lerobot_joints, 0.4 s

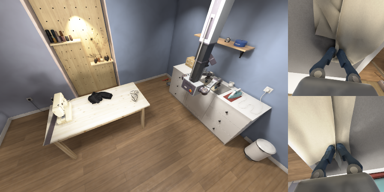R joints 115 -10 8 49 7 -64 -84, 541 -123 28, 2 0 -100, 100 0 2, 5. L joints 107 -14 9 33 15 -74 -89, 546 97 27, -3 0 -100, -100 1 3, 3. Torso joints 399. Base. Camera -1385 -949 1303, 34 66 -68, 89 -46 0
{"right_j1.pos": 115.1, "right_j2.pos": -9.8, "right_j3.pos": 7.7, "right_j4.pos": 49.2, "right_j5.pos": 6.9, "right_j6.pos": -64.5, "right_j7.pos": -84.3, "right_grip.pos": 6, "left_j1.pos": 107.0, "left_j2.pos": -13.7, "left_j3.pos": 8.9, "left_j4.pos": 33.2, "left_j5.pos": 14.7, "left_j6.pos": -74.2, "left_j7.pos": -88.8, "left_grip.pos": 5, "t1.pos": 398.7, "forward.pos": 0.0, "left.pos": 0.0, "turn_left.pos": 0.0}

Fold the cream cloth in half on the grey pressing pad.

{"right_j1.pos": 116.4, "right_j2.pos": -9.5, "right_j3.pos": 8.3, "right_j4.pos": 52.2, "right_j5.pos": 6.9, "right_j6.pos": -62.8, "right_j7.pos": -84.2, "right_grip.pos": 8, "left_j1.pos": 109.1, "left_j2.pos": -13.3, "left_j3.pos": 10.3, "left_j4.pos": 37.9, "left_j5.pos": 15.7, "left_j6.pos": -71.7, "left_j7.pos": -89.2, "left_grip.pos": 6, "t1.pos": 398.5, "forward.pos": 0.1, "left.pos": 0.0, "turn_left.pos": 0.0}
